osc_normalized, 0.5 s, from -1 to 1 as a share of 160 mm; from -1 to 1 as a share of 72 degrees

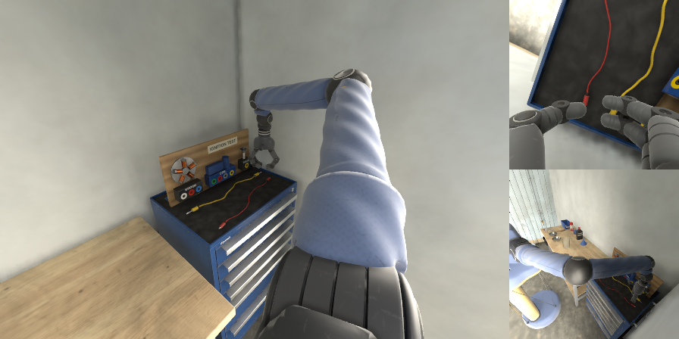R 499 -1021 94, 1 -2 -100, 99 14 0, 23, tips 0 -24 159, 15 22 160, -15 22 160. Base. Head -64 27. Camera 94 -94 603, 39 -80 -46, -90 -44 0

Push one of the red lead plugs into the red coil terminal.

[-0.021, -0.032, -0.091, 0.008, 0.004, -0.010, 0.70, 0.000, 0.000, 0.000, 0.000, 0.000, 0.000, 0.000, 0.000, 0.000, 0.000, 0.000, 0.000, 0.000, 0.000]
